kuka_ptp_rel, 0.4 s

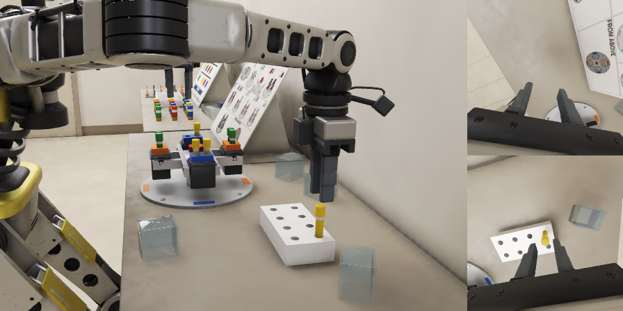R joints 104 54 -110 87 -82 82 -149, 492 -321 115, 0 0 -100, 0 -100 0, 29. L joints 115 82 -105 125 -81 96 -82, 329 333 171, 0 0 -100, 82 -57 0, 46. Torso joints 330. Base. Camera 225 -960 367, 19 94 -28, 98 -20 0

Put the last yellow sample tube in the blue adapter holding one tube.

R: PTP_REL {A1 -2.05, A2 0.03, A3 -0.38, A4 0.18, A5 -1.09, A6 -2.14, A7 0.28}
